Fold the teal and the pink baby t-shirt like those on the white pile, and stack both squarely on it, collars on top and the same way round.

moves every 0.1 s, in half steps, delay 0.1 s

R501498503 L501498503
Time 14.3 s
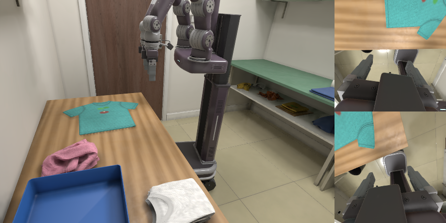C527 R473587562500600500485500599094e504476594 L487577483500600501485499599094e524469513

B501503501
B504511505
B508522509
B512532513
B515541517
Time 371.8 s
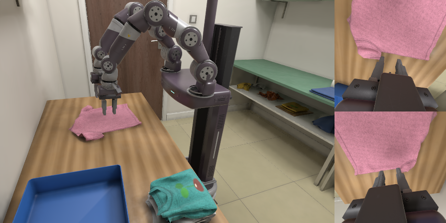C527 R416616506494600496411493455034e462509532 L441616458493600499589507546034e492508465

B483498500
B468496500
B457495500
R510492506 B454495499
B460496499
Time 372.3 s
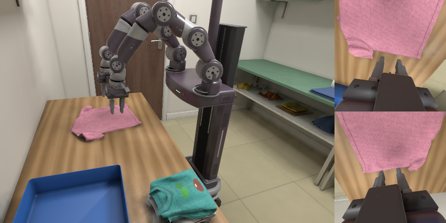C527 R427616512494600496411493455034e474508538 L451616463493600499589507546034e503507471

B474497500
hold
hold
hold
hold
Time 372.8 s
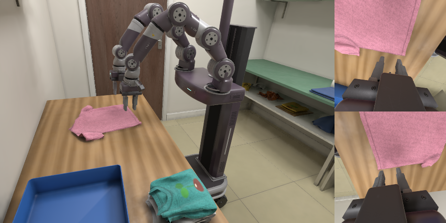C527 R438616518494600496411493455034e483509543 L462616469493600499589507545034e513508476

hold
hold
hold
hold
R510512506 L512512507
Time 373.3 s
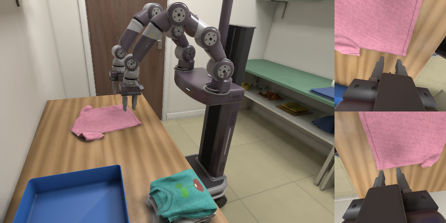C527 R438616518494600496411493455034e483509543 L462616469493600499589507545034e513508477

R521522513 L524522514
R524526514500498500500 L529526519500498500500
R524526514 L527526518
R523526512500498500500 L525526517
R523526512 L525526517
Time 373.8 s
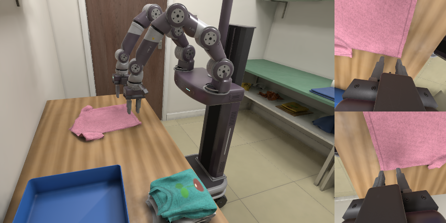C527 R442621520494600496411493454034e483510543 L466621472493600499588507546034e512509478

R522526514 L527526518500498500500
R521524513500498500500 L525524517
R514514508 L517514511
L507504503
R502498501
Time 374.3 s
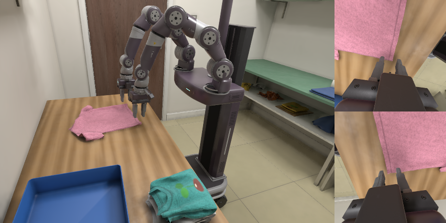C527 R447629523495600496412493453034e482512543 L473629477493600499588507547034e511511480

hold
R502502501 L502500501
R501516503 L501516498
R500532506 L502532496
R500536506 L500536496
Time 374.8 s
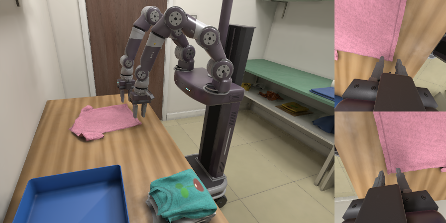C527 R447630524494600496412493453034e481513543 L473630476493600499588507547034e510512480

R500530504 L499530497
R501524503 L503524499
R502518501 L503518499
R504514502 L504512502
R502508501500500500494 L502508501502500501494
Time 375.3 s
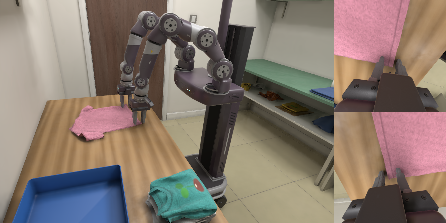C527 R447639525495600496412493453034e477519541 L473639476493600499588506547034e506518479

R500502500 L500504500
R499502497500500500492 L497504497500500500490
R497502497 L493502495
R495502496500500500496 L493502495499500502490
R493502495 L493502495499500502490
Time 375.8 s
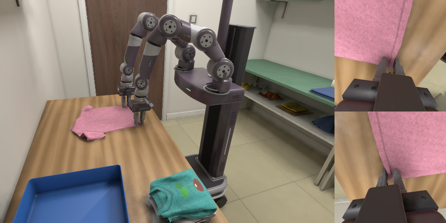C527 R447640525495600496412493453020e477520541 L472639476494600499588506547023e505519479

R495502496500500500494 L495502496500500500497
R494502498 L495502496
R496502498500500500495 L495502496500500500495
R495502496500500500495 L495502496500500500495
R495502496
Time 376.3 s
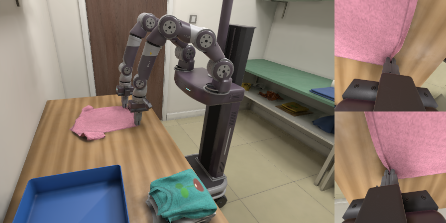C527 R445640524494600496412493453004e476521541 L471639474493600499588506547003e505520478

L498502499
hold
R500502500500500500490
hold
hold
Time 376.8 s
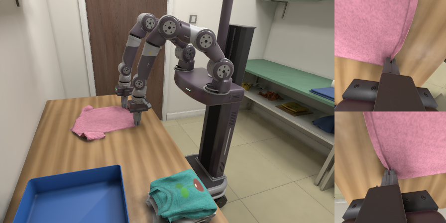C527 R444640523495600496412493453003e476521541 L470639474493600499588506547003e505520478

hold
R497484497499500502500 L493484495499502502500
R492466492497502503500 L489468491500502504500
R490456492495502502500 L488456488500502506500
R490454492495502502500 L488454488500502506500
R487452490495502502500 L483452489498502506500
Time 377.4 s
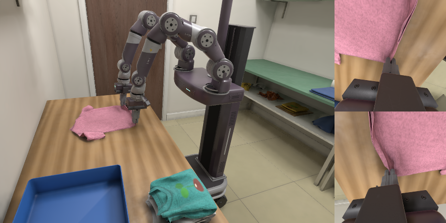C527 R442634522493600494412491454003e478517542 L468634472491600499588509546003e507516477

R483452489497502503500 L479452487498502506500
R483452489497502503500 L478452486500504504500
R482450486494502504500 L478450486500504504500
R480448485495502507500 L476448486497502507500
R478446486496502509500 L472446484495502511500
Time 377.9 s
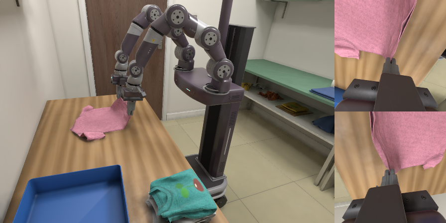C527 R438621519490599489411486456003e482510545 L462621469486599499589513544003e512509476

R474444485495502511500 L471446481495502511500
R468442482495504513500 L465442479495502513500
R469442481495504513500 L461442479495502513500
R467442480493502512500 L461440479493504512500
R465440481494502510500 L461440479493504512500
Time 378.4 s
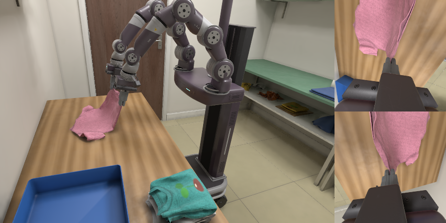C527 R430606514479597485412475460003e488504547 L453606463475597495588525541003e518503476

R464440483495502511500 L459440479495502511500
R463440480495504513500 L457440478495502511500
R464440478495504513500 L459442479495502513500
R461440479494502515500 L457442478494502515500
R461440479493502517500 L455440477493502517500
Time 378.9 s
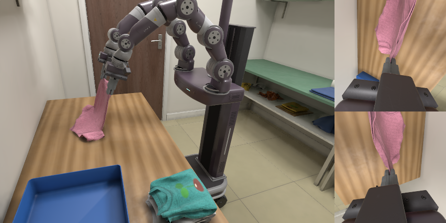C527 R419590508469593481414464463003e490501548 L441590457465593491586536537003e520501475

R457438478492502518500 L451438477492502518500
R455438477492502518500 L451438477492502518500
R457440478492502518500 L452438476492502518500
R459442479492504518500 L454442476492502518500
R464444483492504518500 L460444481492502518500
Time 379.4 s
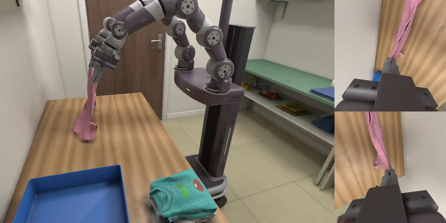C527 R407574502454586476421449468003e491500547 L428574451450586486580551532003e520500474

R467446486492502518500 L465446485493502517500
R474450489493500517500 L472450488495502517500
R478454491494500515500 L478454491496502516500
R482456492495500513500 L482458492495500513500
R483460493496500514500 L483460495495500513500
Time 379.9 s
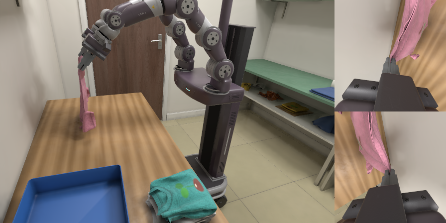C527 R398560498442576472429435472003e491499547 L418560446438576482571565528003e520500473

R485462494496500516500 L486462496494500515500
R491466496495500513500 L491466496495500513500
R496478498 L496478498497500507500
R500492500498500504500
R502500501
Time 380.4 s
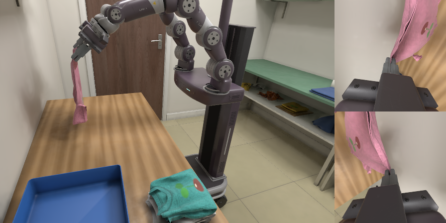C527 R395551497434569469436427475003e492498548 L415551445431569479564573524003e521499473

hold
hold
hold
hold
hold
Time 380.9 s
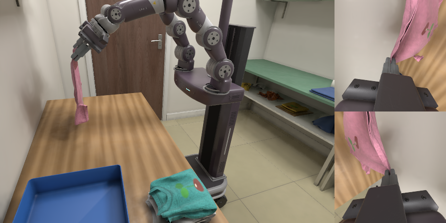C527 R395551497434568469436427475003e492498548 L414551445430569479564573524003e521499473

hold
hold
hold
hold
hold
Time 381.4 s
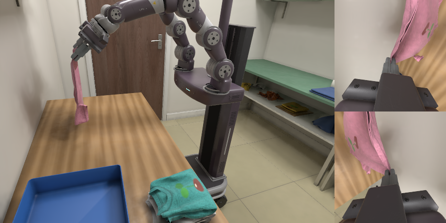C527 R394552497434568469436427475003e492498548 L414551445430569479564573524003e521499473

hold
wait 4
R470498490496500505500 L470498490500500506500
R438498476492500508500 L439498479499500513500
R431502473492500510500 L433502474501500513500
R442500478491500511500 L442502478501500513500
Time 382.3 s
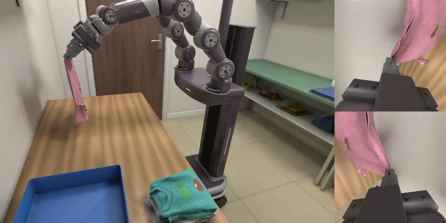C527 R386552493432565467439424477003e487503546 L406551442427565478560576524003e516503472

R460494486490500513500 L459496483498500514500
R473492491490500513500 L474492489498500514500
R483494493490500513500 L483494493500500515500
R489500495492500510500 L491500496499500513500
R504506502496500500500 L504508502501500503500
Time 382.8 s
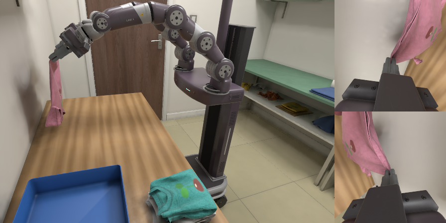C527 R376552490426555462447417484003e481509543 L396551438420555478551583524003e509510469

R518514508502500490500 L518514508503500493500
R533524514505500487500 L533524514504500486500
R545534517507500488500 L545534517504500486500
R551540519508500486500 L551538519504500486500
R552540520507500483500 L552540520504500484500
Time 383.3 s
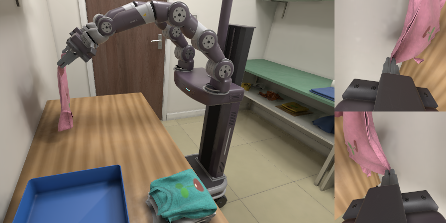C527 R383558492431562464440422481003e483507545 L404558441424562480557578527003e512507470

R552538520507500483500 L552538520506500481500
R554534520510500482500 L554536520507500479500
R558534522510500480500 L559536520507502479500
R560534523510500480500 L561534521507502479500
R562538524509500478500 L561536521505500478500
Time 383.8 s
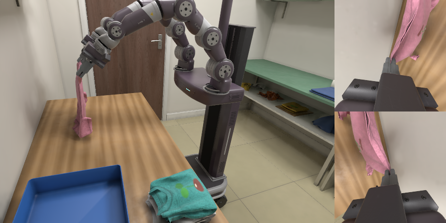C527 R398569498442575469428435476003e489502547 L418569446436576484570565530003e518502472

R559538525509500478500 L560538523505500478500
R557540524510498482500 L558540522506500481500
R556544521510498482500 L556542521506500481500
R556544521510500482500 L556546521504500480500
R556546521510500482500 L554546520503500482500
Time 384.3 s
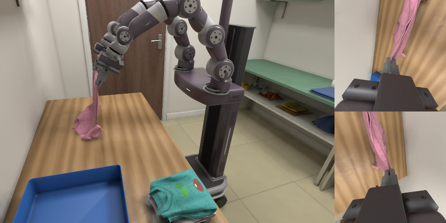C527 R414581504456587476418451470003e493499548 L434580452451587489580550533003e522499473

R556548521509500484500 L554548520506500481500
R554548520507500483500 L554548520506500481500
R552548520508500482500 L555548519505500483500
R552546522510500482500 L555548519505500483500
R552546522509500484500 L552548520505500483500
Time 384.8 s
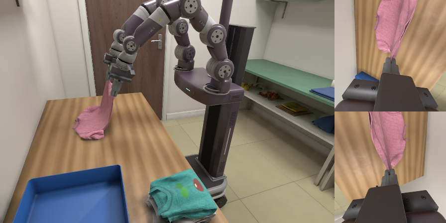C527 R428594510471594483412466467003e494499548 L448594458466594493587534535003e523499474

R552546520507500488500 L551546519502500484500
R551548519507500488500 L551546519502500486500
R551548519507500488500 L551548519504502486500
R549548518505500487500 L549546518504502486500
R549546518505500487500 L549546518504500486500
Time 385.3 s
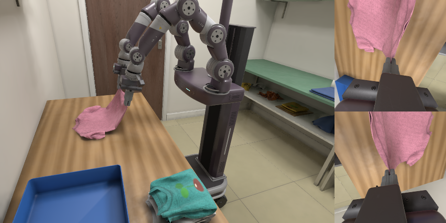C527 R442608515482598490409479465003e493501546 L462608463480598496591520535003e521501475

R548544520507500488500 L549546518503500488500
R549544518507500488500 L549546518503500488500
R549544518506500492500 L549544518502500490500
R549544518502500494500 L549544518501500492500
R549544518502500494500e486512486 L549542518e495510502
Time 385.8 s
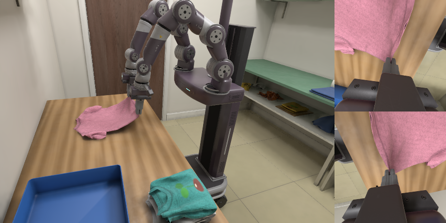C527 R455621520492600495407490464003e491504544 L475621468491600498593509536003e518505476

R547542517 L546542519502500496500
R541538517502500496500e497508492 L543538516502500494500e480514502
R537534515e493518491 L538534514e487506499
R532530511494500508500 L531528513500500511500e498512506
R527526509485500520500 L528524512498500525500
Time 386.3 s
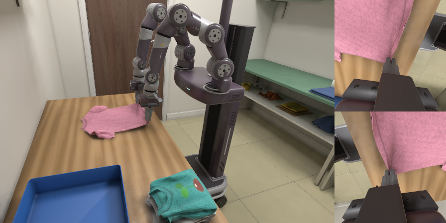C527 R466632524494600496407493464003e489508540 L486631472493600499593507536003e515509477

R525520508481500525500 L524520510498500532500
R523516507480500526500 L520516510497500533500
R517514505480500526500e494524493 L516514509497500533500
R511512505484500524500e488528488 L511510505498500530500
R506506502489500515500 L506506502499500519500
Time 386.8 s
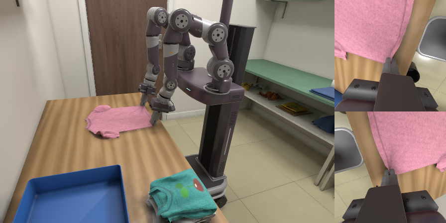C527 R471637526471594479412466468003e490513540 L491637475465593496587534535003e516513478

hold
L502498501
hold
L502498501
R502500501500500500510 L502498501500500500507
R504498502500500500507
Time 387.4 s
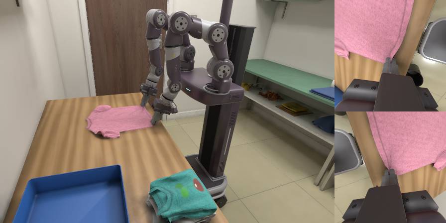C527 R471638526467591476413461469003e489515539 L492638475460591495585539535003e516516478

R504498502500500500514 L504498502500500500510
R506498502 L506498502
R509496504500500500510 L509496504500500500510
R511496505 L511496505
R513498505500500500503 L513496505502500501503
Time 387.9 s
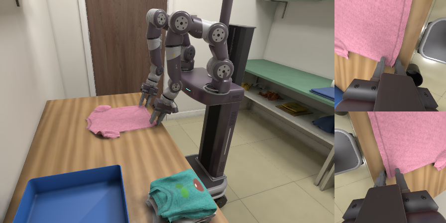C527 R473637527467592476413461469030e489515539 L493637475460591495585539535030e516515478

R517492507501500498500 L517492507501500498500
R523488507502500494504 L521488507500500494503
R523484507503500493500 L520484508501500492500
R520480508506500492500 L518480508502500490500
R513476505 L516476504
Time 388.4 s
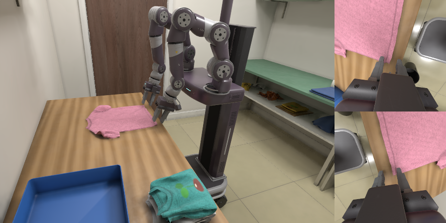C527 R478634529471593478412465468036e492512539 L497634477464593496587535536036e519512480

R506472502500498500500 L508470501500500500503
R502466501 L504466502
R502460501497500501504 L499462502501500503500
R500456500497500503500e539464531 L500458500500500504500
R500454500498500504500e551464539 L501454498e538462503
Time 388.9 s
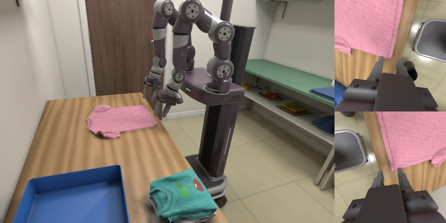C527 R479627529472593478412466468040e498504544 L499627477465593497587534536039e526504480

R502466501 L502466501
L502484501
R500498500
hold
hold
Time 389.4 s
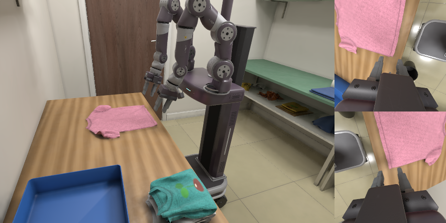C527 R479620529470593478412464468040e506498550 L499620477463593497586535536039e533498481

hold
R502496501 L501498503
R500486500e502488501 L500486500e497488501
R500470500e502472501 L500470500e498470499
R502456501e503458503 L502456501e504458500
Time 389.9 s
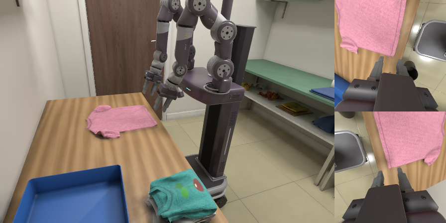C527 R478618529471593478412464468040e506497550 L498618477463593497586536536039e533497481

R502448501e508452506 L502450501e510452502
R502450501e505454504 L504452502e506454500
R502458501e498460499 L502458501e498460499
R502472501e487470490 L500470500e486470498
Le487486499
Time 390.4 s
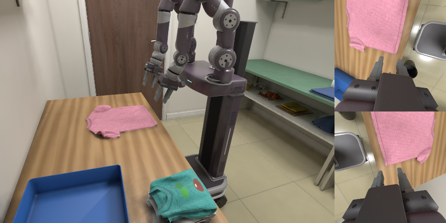C527 R479606529470593478412464468040e507485551 L499606477463593497586536536039e534485481

hold
hold
hold
hold
B502500500
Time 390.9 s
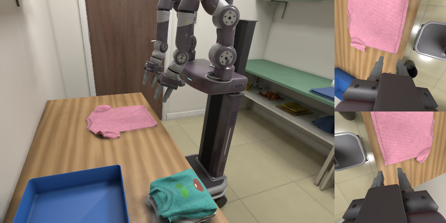C527 R479605529470593478412464468040e506483550 L499605477463593497586535536039e532483481

R500498500 B511500500
B525501500
B536501501
B538501501
B528500500
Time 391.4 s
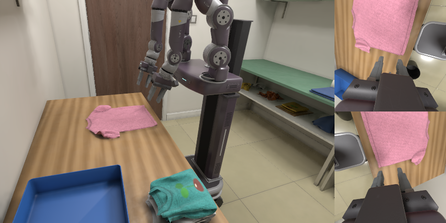C527 R468605525470593477412464468040e497483546 L488605473463593497586536536039e524483477

B512500500
hold
hold
hold
L493502497500500500500
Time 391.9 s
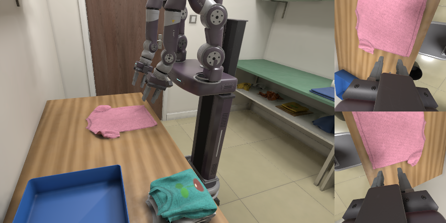C527 R465605523470593477413464468040e491483543 L485604471463593496586536536039e518483474

L493502497
hold
hold
hold
hold
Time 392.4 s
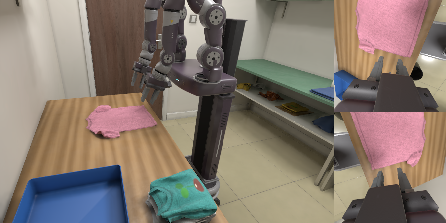C527 R463605523471593478412464468040e490483543 L484605471463593496586536536039e517483474

Re498500499 Le513502501
Re496500498 L500500500500500500495e521504502
R489502500499508497500 L494502510505492498500
R472508499499522493500 L485508526512482492500
R460514498500530489500 L476516538515474489500
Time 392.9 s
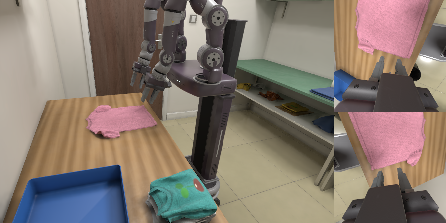C527 R462606523471593478410466472040e489483543 L483606472464593498585534541034e519484475

R456516497500532489500 L474518541515472489500
R458514498498532490500 L477516540514472488500
R462512497498532490500 L481516540514472488500
R461512499498532490500 L482516542512470488500
R461512499498532490500 L482516542509470489500
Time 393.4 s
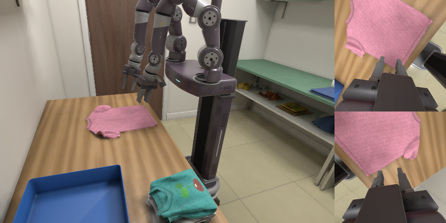C527 R450610522476596485403476501040e481488541 L476611483475597502573518566034e511488480

R461514499498532490500 L486516544509472489500
R463514500498532490500 L488514545506472490500
R465514501496530490500 L488514545505470489500
R465514501496530490500 L488514545500468489500
R466514499496532490500 L492514544499468491500
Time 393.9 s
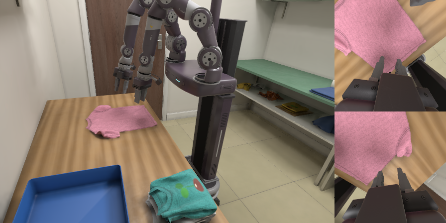C527 R439614521482598489406486531040e473493540 L471615494486599503553505584034e503493487

R468514500496532490500 L495514543499468491500
R468514500496530490500 L496516542499468491500
R468514500496530490500 L496516542498468490500
R468514500494530489500 L496514540497468492500
R468514500494530489500 L498514540496468494500
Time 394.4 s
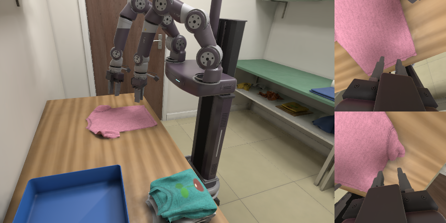C527 R429619521490599489418498558040e465499540 L469620506495600497526505596034e500499497

R470514500494530489500 L500514541493468495500
R470514500494530489500 L500514541493468497500
R470514498494530489500 L501512539493468497500
R472512499494528489500 L504512538492468499500
R474512500494528489500 L505514539489468500500
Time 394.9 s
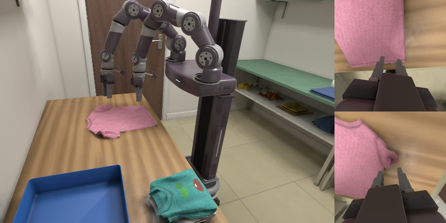C527 R420623521498599485438511578040e457507542 L468624517502599489496511599034e498506507

R471512501494528489500 L505512539488468502500
R474512500492528488500 L505512539490468504500
R474512500492528488500 L508512538490468504500
R480506500495520491500 L508508527492476503500
L504502510497490503500
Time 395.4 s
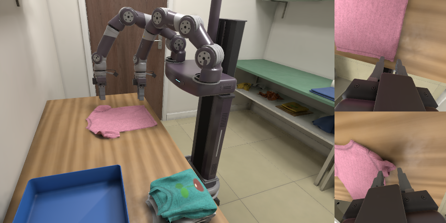C527 R412627522505597478463522590040e450515545 L469628528505598478466522592034e498513517

R501498498499502502500
hold
hold
hold
hold
L501498498
